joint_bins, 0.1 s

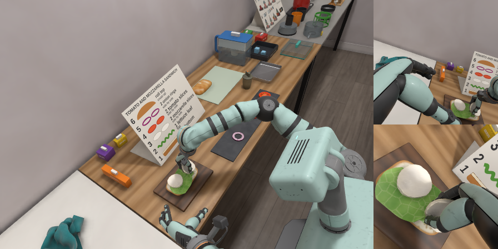R joints 134 38 -107 73 134 -80 78, 632 -29 58, -42 -2 -91, 91 3 -42, 1, tips 14 32 104, 20 48 105, 5 46 105. L joints 26 101 50 137 115 -81 145, 449 207 309, 40 -77 -49, -87 -49 6, 81, tips 13 10 103, 18 -89 104, 3 -89 105. Torso joints 76. Base. Camera 232 410 887, 47 -55 -69, -81 -59 -9

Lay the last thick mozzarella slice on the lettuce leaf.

129 127 128 128 129 128 129 0 128 128 128 128 128 128 128 128 128 128 128 128 128 128 128 128 255 128 128 128 128 128 128 128 128 128 128 128 128 128
